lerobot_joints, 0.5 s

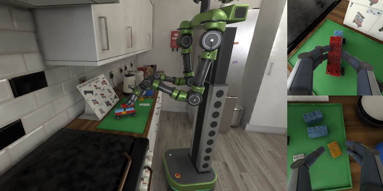R joints -1 -20 125 26 -67 90, 470 -204 971, 54 -25 -80, -27 -96 12, 54, tips 0 -36 145, 12 35 147, -12 35 147. L joints -19 2 111 7 -64 106, 598 104 1021, 62 33 -71, 29 -94 -18, 24, tips 0 20 144, 12 -20 146, -12 -21 146. Torso joints 729. Base. Camera 558 1092 1460, -8 -93 -35, -100 9 0
{"right_j1.pos": -1.3, "right_j2.pos": -19.8, "right_j3.pos": 125.1, "right_j4.pos": 26.4, "right_j5.pos": -66.7, "right_j6.pos": 89.6, "right_grip.pos": 42, "right_thumb_x.pos": 0.0, "right_thumb_y.pos": -36.1, "right_thumb_z.pos": 145.2, "right_index_x.pos": 11.5, "right_index_y.pos": 34.6, "right_index_z.pos": 146.9, "right_middle_x.pos": -11.5, "right_middle_y.pos": 34.6, "right_middle_z.pos": 146.8, "left_j1.pos": -19.2, "left_j2.pos": 1.5, "left_j3.pos": 111.1, "left_j4.pos": 7.2, "left_j5.pos": -64.5, "left_j6.pos": 106.2, "left_grip.pos": 19, "left_thumb_x.pos": 0.0, "left_thumb_y.pos": 20.3, "left_thumb_z.pos": 144.1, "left_index_x.pos": 11.5, "left_index_y.pos": -19.5, "left_index_z.pos": 146.1, "left_middle_x.pos": -11.5, "left_middle_y.pos": -21.1, "left_middle_z.pos": 146.2, "t1.pos": 728.8, "forward.pos": 0.0, "left.pos": 0.0, "turn_left.pos": 0.0}

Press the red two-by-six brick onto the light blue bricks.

{"right_j1.pos": -1.4, "right_j2.pos": -19.8, "right_j3.pos": 125.1, "right_j4.pos": 26.4, "right_j5.pos": -66.7, "right_j6.pos": 89.6, "right_grip.pos": 43, "right_thumb_x.pos": 0.0, "right_thumb_y.pos": -36.3, "right_thumb_z.pos": 145.2, "right_index_x.pos": 11.5, "right_index_y.pos": 34.5, "right_index_z.pos": 147.0, "right_middle_x.pos": -11.5, "right_middle_y.pos": 34.4, "right_middle_z.pos": 146.8, "left_j1.pos": -19.2, "left_j2.pos": 1.4, "left_j3.pos": 110.9, "left_j4.pos": 7.6, "left_j5.pos": -64.5, "left_j6.pos": 105.7, "left_grip.pos": 7, "left_thumb_x.pos": 0.0, "left_thumb_y.pos": -5.7, "left_thumb_z.pos": 132.1, "left_index_x.pos": 11.5, "left_index_y.pos": 3.1, "left_index_z.pos": 136.3, "left_middle_x.pos": -11.5, "left_middle_y.pos": 3.9, "left_middle_z.pos": 135.2, "t1.pos": 728.8, "forward.pos": 0.0, "left.pos": -0.1, "turn_left.pos": 0.0}
